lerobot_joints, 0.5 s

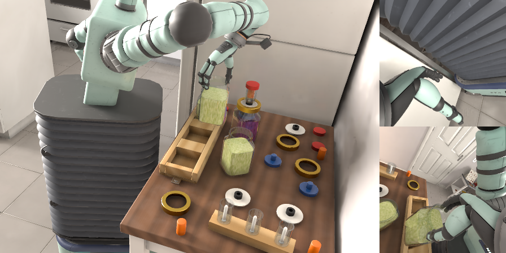R joints 136 81 -109 119 -103 147 -28, 342 -279 1054, 0 -1 -100, -89 -46 0, 58, tips 13 3 105, 18 74 106, 3 75 105. L joints -44 24 -6 97 96 -40 -96, 53 285 513, 0 0 -100, -65 76 0, 81, tips 13 10 103, 18 -89 104, 3 -89 105. Torso joints 181. Base. Camera 183 -1212 1521, 9 83 -55, 100 -5 8
{"right_j1.pos": 136.0, "right_j2.pos": 80.5, "right_j3.pos": -108.8, "right_j4.pos": 118.9, "right_j5.pos": -103.0, "right_j6.pos": 146.9, "right_j7.pos": -28.1, "right_grip.pos": 73, "right_thumb_x.pos": 13.1, "right_thumb_y.pos": 3.3, "right_thumb_z.pos": 104.6, "right_index_x.pos": 18.1, "right_index_y.pos": 74.2, "right_index_z.pos": 105.6, "right_middle_x.pos": 3.4, "right_middle_y.pos": 74.6, "right_middle_z.pos": 105.5, "left_j1.pos": -43.6, "left_j2.pos": 23.8, "left_j3.pos": -5.8, "left_j4.pos": 97.5, "left_j5.pos": 95.9, "left_j6.pos": -40.0, "left_j7.pos": -95.8, "left_grip.pos": 100, "left_thumb_x.pos": 12.7, "left_thumb_y.pos": 10.3, "left_thumb_z.pos": 103.3, "left_index_x.pos": 17.8, "left_index_y.pos": -89.0, "left_index_z.pos": 104.3, "left_middle_x.pos": 3.4, "left_middle_y.pos": -89.5, "left_middle_z.pos": 105.3, "t1.pos": 180.5, "forward.pos": 0.0, "left.pos": 0.0, "turn_left.pos": 0.0}

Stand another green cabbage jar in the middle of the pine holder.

{"right_j1.pos": 122.4, "right_j2.pos": 79.2, "right_j3.pos": -99.8, "right_j4.pos": 129.1, "right_j5.pos": -92.5, "right_j6.pos": 128.9, "right_j7.pos": -4.0, "right_grip.pos": 54, "right_thumb_x.pos": 14.1, "right_thumb_y.pos": 33.8, "right_thumb_z.pos": 100.3, "right_index_x.pos": 17.2, "right_index_y.pos": 55.9, "right_index_z.pos": 104.4, "right_middle_x.pos": 3.2, "right_middle_y.pos": 64.3, "right_middle_z.pos": 104.0, "left_j1.pos": -43.6, "left_j2.pos": 23.7, "left_j3.pos": -5.8, "left_j4.pos": 97.3, "left_j5.pos": 96.0, "left_j6.pos": -40.0, "left_j7.pos": -95.9, "left_grip.pos": 100, "left_thumb_x.pos": 12.7, "left_thumb_y.pos": 10.2, "left_thumb_z.pos": 103.3, "left_index_x.pos": 17.8, "left_index_y.pos": -89.0, "left_index_z.pos": 104.3, "left_middle_x.pos": 3.4, "left_middle_y.pos": -89.4, "left_middle_z.pos": 105.3, "t1.pos": 180.9, "forward.pos": 0.0, "left.pos": 0.2, "turn_left.pos": 0.0}
